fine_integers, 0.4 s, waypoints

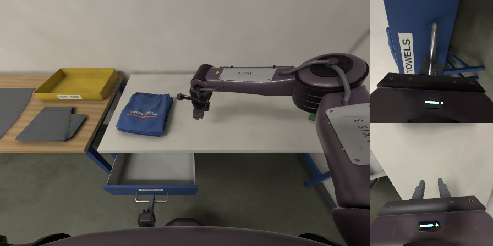R 634 -65 952, 36 -1 -93, 93 -12 36, 34. L 296 165 682, 97 0 -25, -25 0 -97, 12. Base. Head 0 50. Camera 132 1 1478, 64 0 -77, 0 -100 0
63367,-6535,95215,21448,18977,3828,3414,29587,16520,68180,-13941,13928,-10811,1191,0,0,0,-5,8708

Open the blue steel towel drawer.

63340,-6547,95212,21440,18974,3827,3414,23129,16447,68039,-13987,13950,-10772,789,-1,-2,-2,-12,8708
